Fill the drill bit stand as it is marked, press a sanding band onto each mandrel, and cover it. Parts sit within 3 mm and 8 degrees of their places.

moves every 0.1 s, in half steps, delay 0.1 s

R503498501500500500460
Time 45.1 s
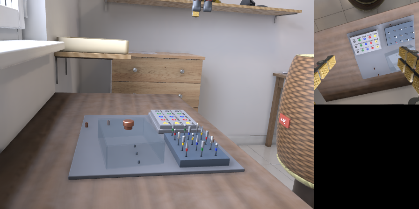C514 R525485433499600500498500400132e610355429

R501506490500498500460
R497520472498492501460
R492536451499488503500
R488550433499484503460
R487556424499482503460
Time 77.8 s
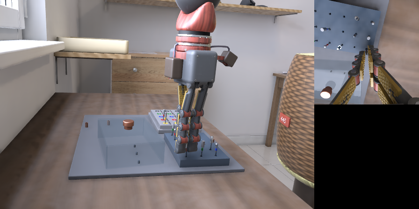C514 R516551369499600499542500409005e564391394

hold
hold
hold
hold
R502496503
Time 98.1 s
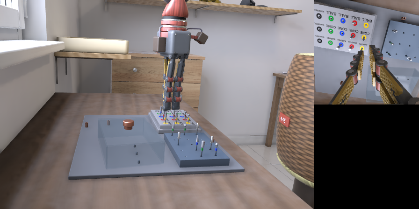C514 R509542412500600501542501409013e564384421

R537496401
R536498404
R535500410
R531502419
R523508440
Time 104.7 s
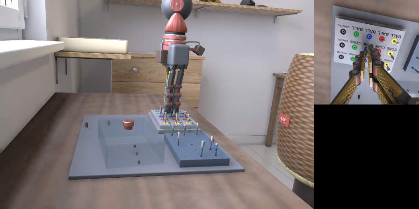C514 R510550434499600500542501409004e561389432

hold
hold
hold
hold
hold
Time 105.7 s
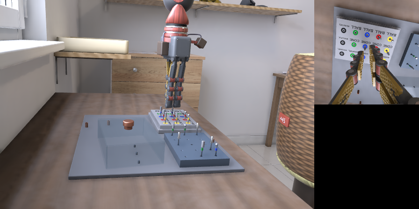C514 R511544431499600500542501409013e565384430

R531492407503500498500
R533496406
R533496406501500497500
R533498406
R533498406501500497500
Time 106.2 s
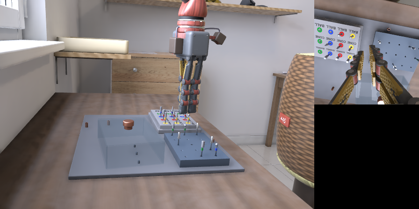C514 R519541406501600503542503409013e569381415

R534498405
R533498406501500497500
R529500415
R524502427499500498500
R520510447
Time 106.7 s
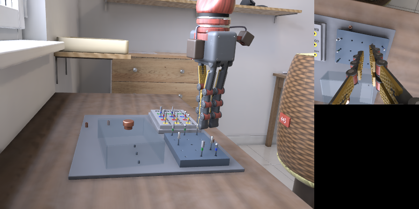C514 R528542380502600506542504409013e573382399

R512514465
R507510484
hold
hold
hold
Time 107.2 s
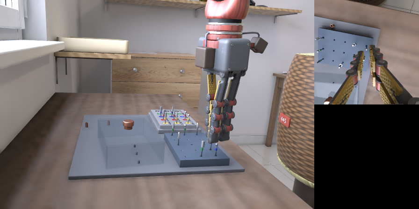C514 R531545372503600505542504409013e573384394

R502512503499500498500
R502528503501500497500
R502524503
R503510501500500500487
R503502501
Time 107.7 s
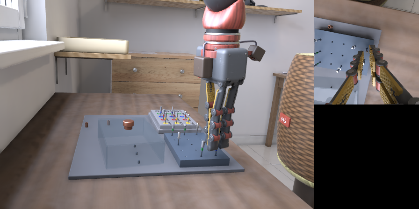C514 R531549372505600506542503409013e570388393

hold
hold
hold
hold
hold
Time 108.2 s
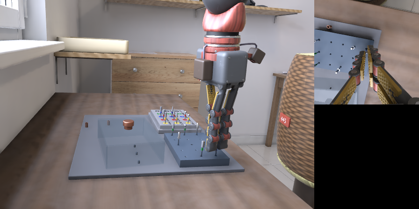C514 R531550372505600505542503409005e570388392

hold
R501482502
R500464500
R499442505
R499430517
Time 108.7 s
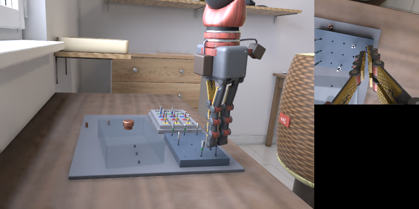C514 R531547372504600505542503409004e572386393

R494440548498500501500
R487462580
R484484598498500501500
R481494602498500501500
R484498602499500503500
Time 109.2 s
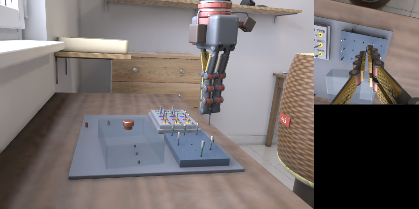C514 R527534387503600503542501409004e577377405

R484498602499500503500
R484498602
R482498603499500503500
R482500603
R484502602499500503500
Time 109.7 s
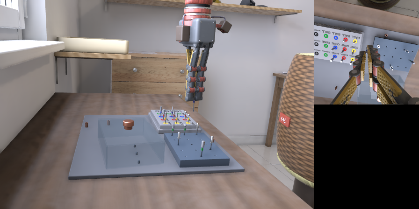C514 R522535414502600500542500409004e575376421

R486514590
R487530573501500502500
R493540544
R499540517
R503524501
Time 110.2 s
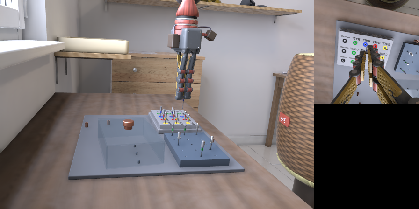C514 R518540435501600499542499409004e569380432

R503506498
hold
hold
R501502502
R501506502499500503500
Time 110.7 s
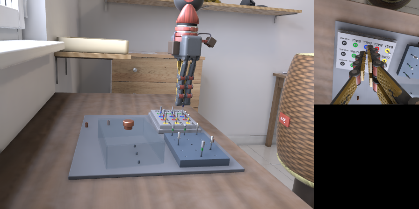C514 R518544435500600500542500409004e568383432

R501510502
R503512501
R503516501
R501518502
hold
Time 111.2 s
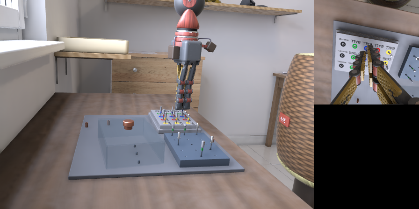C514 R518548435499600500542500409004e566385433

hold
R503500501
hold
R503500501500500500510
R503500501500500500507
hold
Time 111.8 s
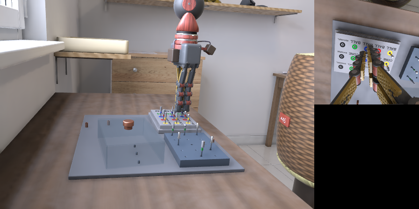C514 R518549435499600500542500409004e565386433

hold
hold
hold
hold
hold
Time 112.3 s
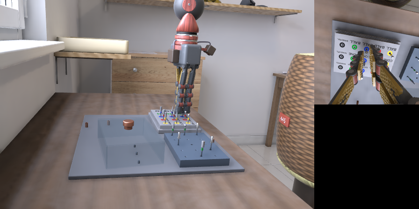C514 R518549435499600500542500409013e565386433

R503478501
R502462496
R503460470
R507468440
R508482416498500501500
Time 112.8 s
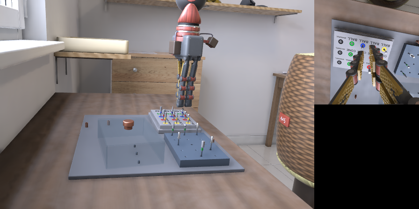C514 R519543431499600500542500409013e568382431

R508492404497500502500
R511498401496500500500
R509496402
R509496402496500500500
R509496402495500503500
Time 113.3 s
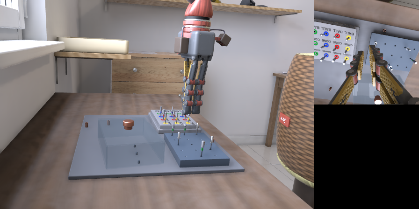C514 R521541405498600499542500409013e571380417

R511498401
R510498403496500500500
R509500413494500501500
R507502426
R507510445
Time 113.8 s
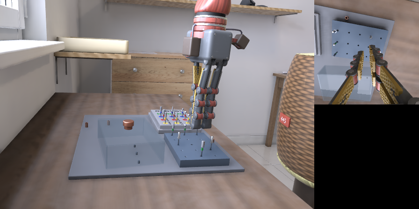C514 R523542379496600496542498409013e573381403

R505514465
R504510484
hold
hold
hold
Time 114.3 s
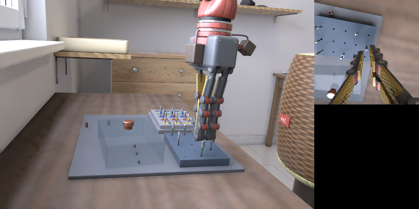C514 R524544372497600495542497409013e572384398

R501512502498498501500
R501526502498498504500
R503524501
R501510502
hold
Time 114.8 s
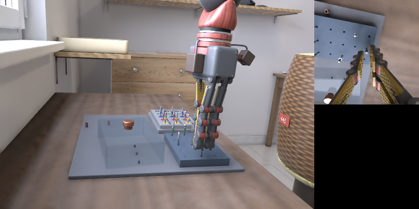C514 R524549372495600494543497410013e570387397

hold
R503496501
R503496501500500500487
R501498502
hold
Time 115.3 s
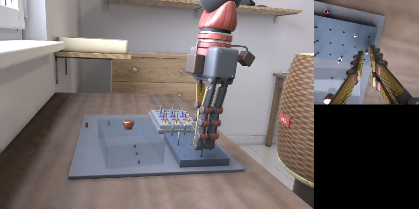C514 R524549372495600494543497410013e570387397

hold
hold
hold
R503498501
hold
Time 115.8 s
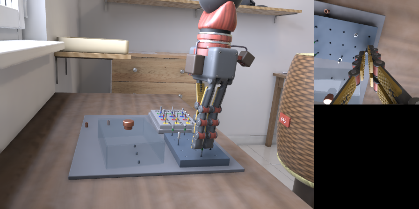C514 R524549372495600494543497410005e570387397

hold
hold
R502482503
R503464505
R502440511
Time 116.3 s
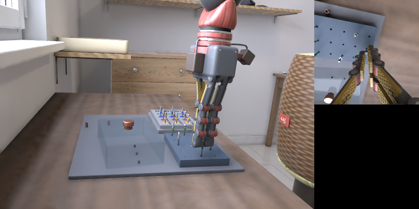C514 R524547372495600494543497410005e571386397

R496426521
R482438552
R472466586502502496500
R466486604
R464494607505500497500
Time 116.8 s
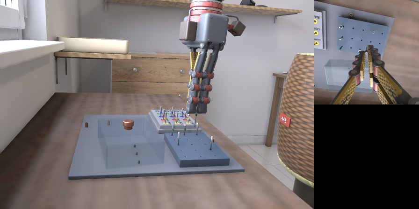C514 R520534385496600494542496409005e576377407

R465498606
R467498605504500500500
R467498605504500500500
R466498608506500499500
R465498609505500497500
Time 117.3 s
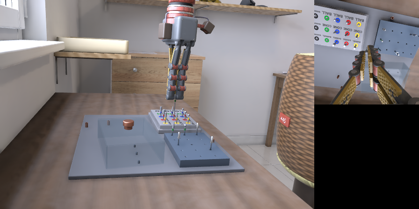C514 R510534414498600496542498409005e571379421

R464500605
R468514596504500500500
R476528582504500500500
R487538549504500500500
R495540519
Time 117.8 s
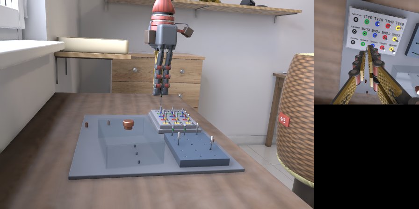C514 R501539438500600499542499409005e564384434

R500526504
R503508501
hold
hold
R500502500
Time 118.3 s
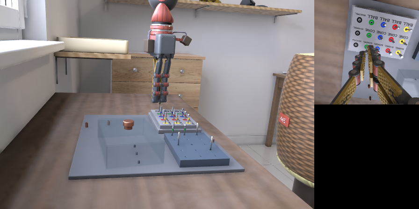C514 R501543439500600500542500409005e560388435

R500508500502500499500
R502512499
R502512499
R503514501
R501516502
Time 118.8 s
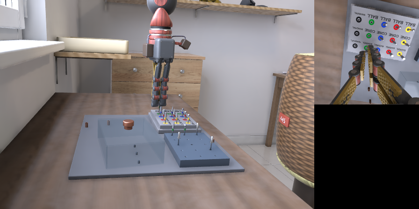C514 R501547439501600501542501409005e558390434

R501510502
hold
hold
R503500501500500500510
R503500501500500500507
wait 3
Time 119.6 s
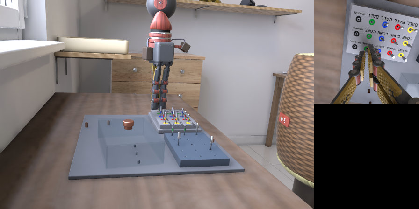C514 R500549439501600501542501409006e557392434

hold
hold
hold
hold
hold
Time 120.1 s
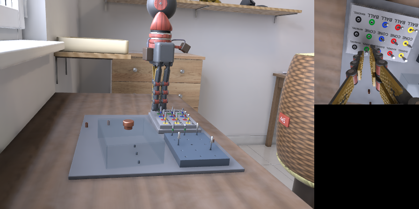C514 R501549439500600501542501409013e557392435

R501482502
R502466496
R508460470499500503500
R516468441500500504500
R522480420502500503500
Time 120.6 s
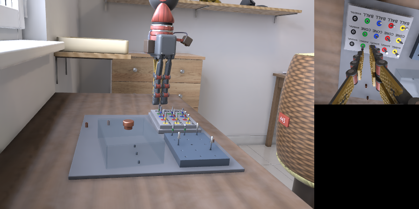C514 R502543435499600501542501409013e560388433

R522492408502500503500
R524498402502500503500
R525498404500500504500
R522498412501500506500
R519500426
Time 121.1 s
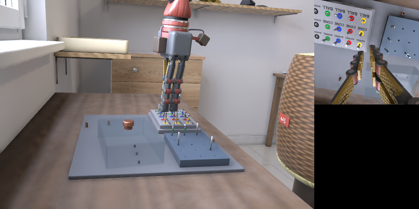C514 R508542409495600503542505409013e566384418

R517508446499500503500
R509514464
R506510483
hold
hold
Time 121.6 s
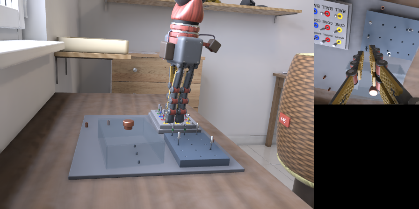C514 R510545398493600504542507409013e567385410

hold
R499516503497500499500
R498534504
R500530504
R501512502498500501487
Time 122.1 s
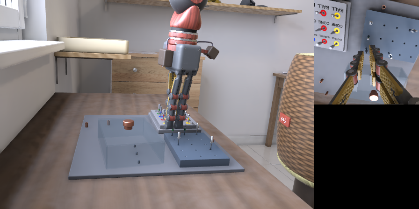C514 R510549398494600503542505409013e564388410

R504500502
R504498502
hold
R501498502
hold
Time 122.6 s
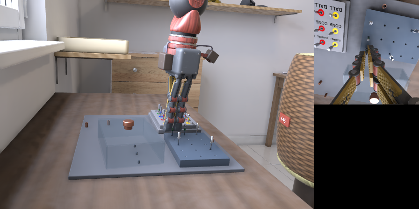C514 R510551398493600502542505409005e563390410

hold
hold
hold
R503484501
R504466502
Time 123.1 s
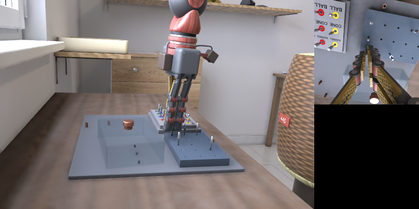C514 R510550398493600502542505409004e563390410

R504442507
R501428518
R499440549499500498500
R498464583500500496500
R497484602499500494500
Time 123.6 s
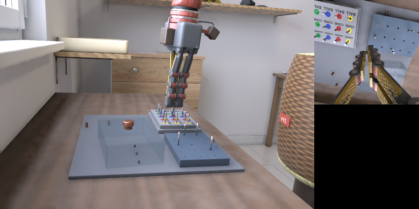C514 R510537406494600502542504409004e571380414

R496492603499500494500
R498498603499500494500
R500502602500500496500
R501516592501500497500
R500530574501500497500
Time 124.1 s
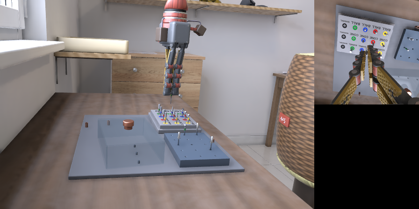C514 R509536433499600499542500409004e569380430

R500540544
R500538516
R501522502
R503506498
hold
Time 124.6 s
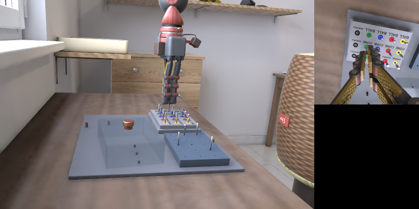C514 R508545441500600500542500409004e563386436

R503496501
R501498502
R501502502497500499500
R501506502495500499500
R501508502
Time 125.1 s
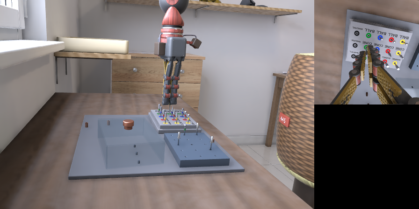C514 R509545441501600498542498409004e563387436

R501510502
R503516501
R503518501
R503512501
hold
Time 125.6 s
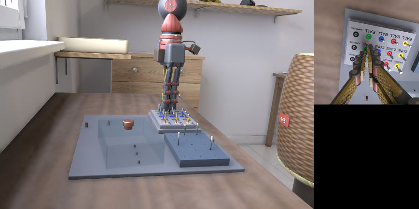C514 R508550441501600497542497409004e560390437

hold
R503500501500500500510
R503500501500500500507
hold
hold
hold
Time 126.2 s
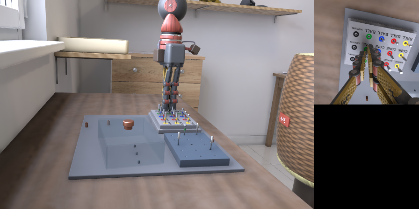C514 R508550441501600497542497409007e560390437

hold
hold
hold
hold
R501476502
R502456496
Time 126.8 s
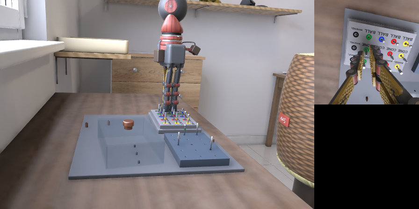C514 R509550441501600497542497409013e560390437

R508454470
R515468440
R518482417503500501500
R519492407
R522498403
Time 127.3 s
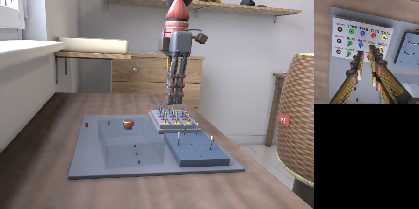C514 R512542427500600499542499409013e566383430

R519496407500500500500
R520498416
R519502426500500500500
R514510445
R509516464
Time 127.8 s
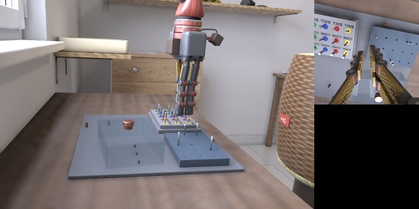C514 R517542404500600501542501409013e568382415

R505510485
hold
hold
hold
R500512500
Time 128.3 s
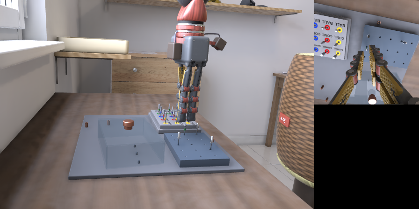C514 R517544401500600500542500409013e567384413

R500526500
R503524501
R501512502498500501487
hold
hold
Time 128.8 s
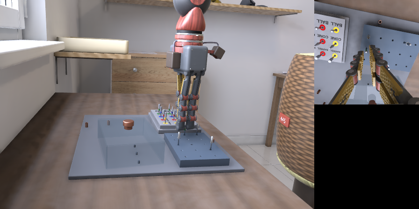C514 R517550400500600499542499409013e564387412

R501498502
hold
hold
hold
hold
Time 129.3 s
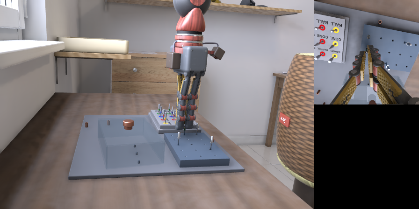C514 R517550400500600499542499409004e564388412

hold
R504482502
R504464502
R501442506
R501430518
